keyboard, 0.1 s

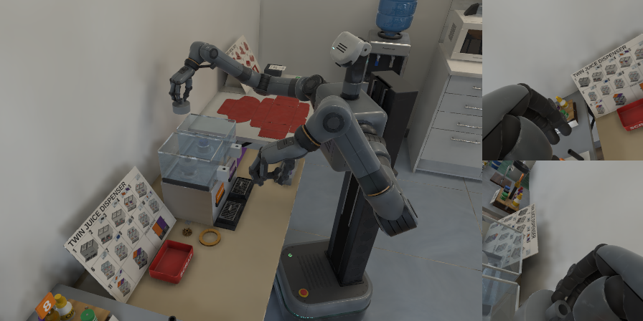R -250 686 1379, -13 98 -14, -66 -19 -72, 14, tips 17 30 123, 25 60 124, 6 61 124, -14 42 56. L 78 558 688, -9 100 0, 100 9 0, 34, tips 16 -21 123, 26 -72 125, 6 -72 124, -13 -40 67. Base. Camera 1115, 0 59 81, 100 -1 0

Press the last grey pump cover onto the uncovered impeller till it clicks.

R> d19 f7 s11 e1 x14 thumb 0 1 0
